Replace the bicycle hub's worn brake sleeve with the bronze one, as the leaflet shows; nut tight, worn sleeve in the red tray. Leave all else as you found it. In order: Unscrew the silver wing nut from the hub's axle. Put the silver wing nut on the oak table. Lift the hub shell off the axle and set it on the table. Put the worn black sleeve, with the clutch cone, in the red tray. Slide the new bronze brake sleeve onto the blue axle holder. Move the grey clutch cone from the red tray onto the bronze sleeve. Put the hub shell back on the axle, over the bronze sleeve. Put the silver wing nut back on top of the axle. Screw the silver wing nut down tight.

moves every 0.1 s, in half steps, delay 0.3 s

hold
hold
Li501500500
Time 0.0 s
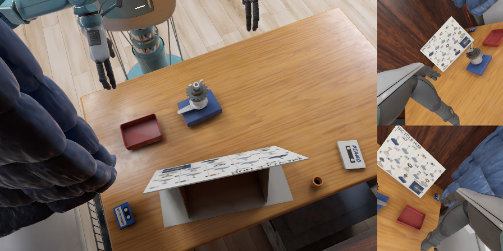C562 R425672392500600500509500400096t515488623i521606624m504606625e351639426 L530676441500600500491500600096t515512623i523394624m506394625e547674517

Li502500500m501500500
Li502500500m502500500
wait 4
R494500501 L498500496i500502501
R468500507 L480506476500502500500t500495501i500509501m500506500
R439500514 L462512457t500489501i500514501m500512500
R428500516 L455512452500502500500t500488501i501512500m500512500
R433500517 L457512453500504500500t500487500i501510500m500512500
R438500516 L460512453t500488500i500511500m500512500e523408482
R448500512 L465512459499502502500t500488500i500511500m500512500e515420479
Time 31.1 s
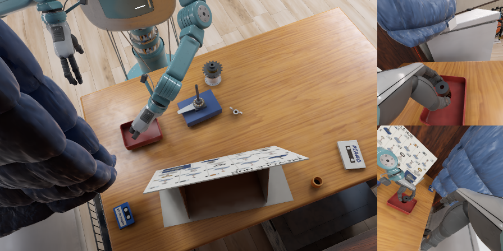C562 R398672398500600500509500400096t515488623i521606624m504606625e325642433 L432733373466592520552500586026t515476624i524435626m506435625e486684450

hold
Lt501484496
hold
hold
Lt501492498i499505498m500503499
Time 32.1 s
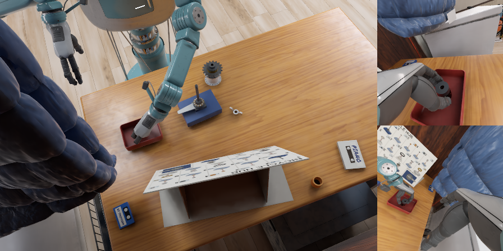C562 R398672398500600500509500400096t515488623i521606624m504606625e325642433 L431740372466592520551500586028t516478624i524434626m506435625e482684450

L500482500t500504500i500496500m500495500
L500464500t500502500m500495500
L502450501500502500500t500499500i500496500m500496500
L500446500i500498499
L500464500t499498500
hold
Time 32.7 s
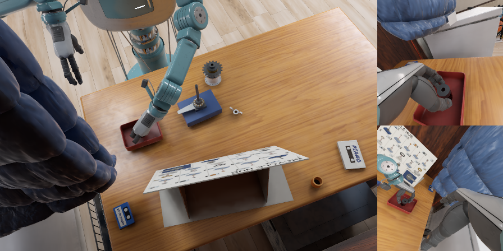C562 R398673398500600500509500400096t515488623i521606624m504606625e325642433 L431737372466592520551500586037t516481624i524429626m507430625e484684450

hold
hold
L524480507501492503500t500506500i500494500m500494500
L551460518501484503500t500511500i500489500m500488500e574516527
L574448527499478504500t500511500i500489500m500488500
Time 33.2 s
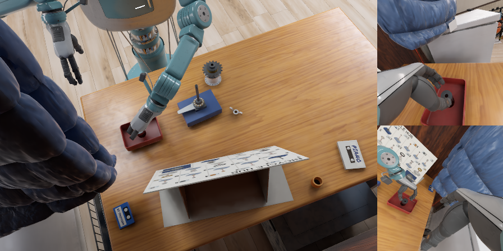C562 R398673398500600500509500400096t515488623i521606624m504606625e325642433 L431729372466592520552500586037t515479624i524427625m507428625e486683450

L579440530499474504500m500493500
L582436530499472504500
L580434531499472504500
L583436531501472506500t500501500
L585438532501472506500
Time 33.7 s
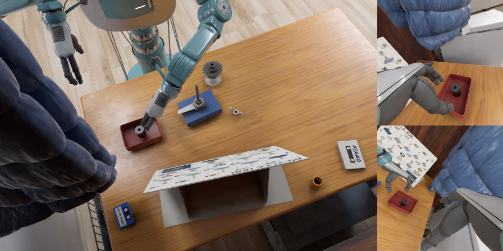C562 R399672398500600500509500400096t515488623i521606624m504606625e325642433 L447717378461591512535502594060t515491624i524415625m507415625e504687457

L588446532499472504500
L591454534499470504500
L595466534501468506500
L599476537499466504500
L600486538498466506500
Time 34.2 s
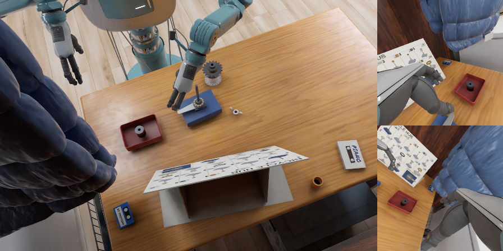C562 R398672398500600500509500400096t515488623i521606624m504606625e325642433 L469701386455589500509505599062t515492624i524415625m507415625e523686469

L602494539498466506500
L602500539499466504500
L600502538499466504500
L600502538499466504500
L600502538501466506500
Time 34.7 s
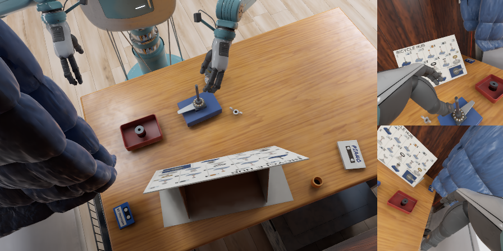C562 R398672398500600500509500400096t515488623i521606624m504606625e325642433 L496696395453587484477506597062t515492624i524415625m507415625e538682489

L599502540500466507500
L600504538498464506500
L600508538499464504500
L600510538499464504500
L602512539499464504500
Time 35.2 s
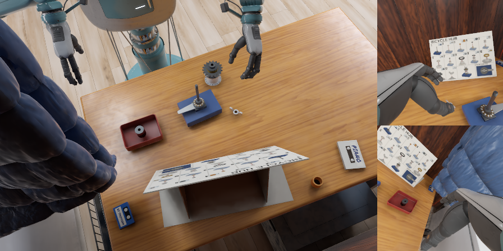C562 R398672398500600500509500400096t515488623i521606624m504606625e325642433 L523697405455584469447504585062t515492624i524415625m507415625e547674509

L601514541499464504500
L599516540499466504500
L597516538499466504500
L591514534501468503500
L575512528501472503500
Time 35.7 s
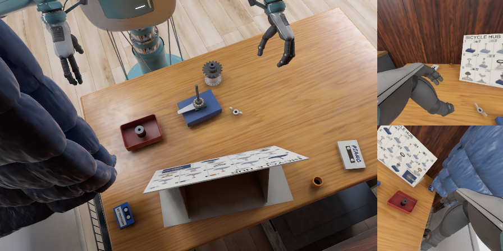C562 R398672398500600500509500400096t515488623i521606624m504606625e325642433 L550699415464581454423502563062t515492624i524415625m507415625e545677523

L543508518501484503500
hold
hold
hold
hold
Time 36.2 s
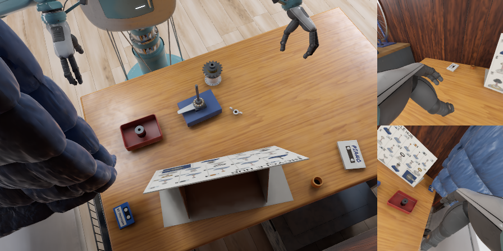C562 R398672398500600500509500400096t515488623i521606624m504606625e325642433 L569702422472580447411499545062t515492624i524415625m507415625e542681527

B500501499
B500505492
L501500498 B501514479
B502525464
B503534451
B504541441
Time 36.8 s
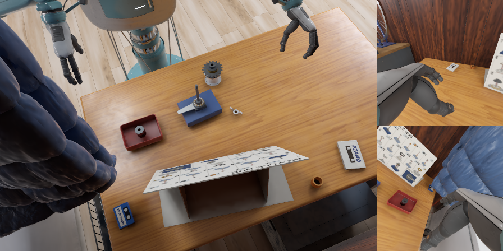C562 R398672398500600500508500400096t515488623i521606624m504606625e325642434 L568702420472580447411499546062t515492624i524415625m507415625e542681526

B505546434
B506548430
B506547430
B505544434
B504540441
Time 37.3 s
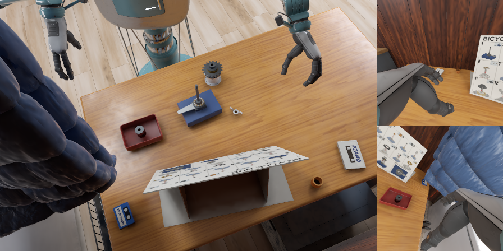C562 R393672403500600500489500401096t515488623i521606624m504606625e329642453 L564701391462580454422499563062t515492624i524415625m507415625e560681500

B503533451
B502525464
B501515478
hold
hold
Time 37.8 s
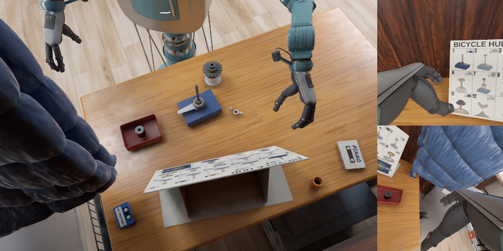C562 R388672410500600500465500406096t515488623i521606624m504606625e338642474 L552702358452580464439499579062t515492624i524415625m507415625e573681465

hold
L500500500500498500500
hold
hold
L503502499
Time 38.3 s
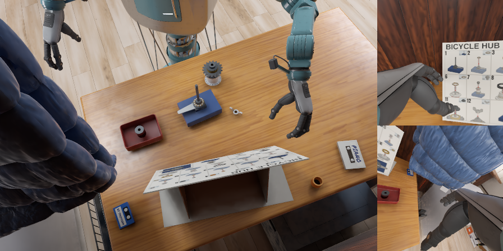C562 R387673412500600500462500408096t515488623i521606624m504606625e339642477 L548701353451580466442499582062t515492624i524415625m507415625e574681459

L522514496499492502500
L545530495499484502500
L562540492496478502500
L568544489496476502500
L571548486495474504500
